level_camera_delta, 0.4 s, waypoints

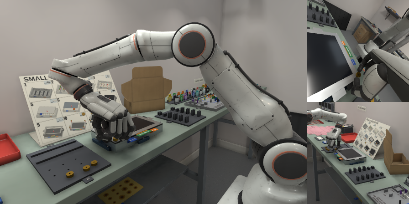R -140 300 596, 5 100 -1, 99 -5 -13, 12, tips 24 43 154, 25 90 157, 9 62 96, -14 59 84, -31 58 76. Base. Camera 339, 0 25 97, 100 2 0

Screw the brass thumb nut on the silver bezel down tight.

R504499500500403499499t500500500i500500500m500499506r500500505l501500504 B500500500
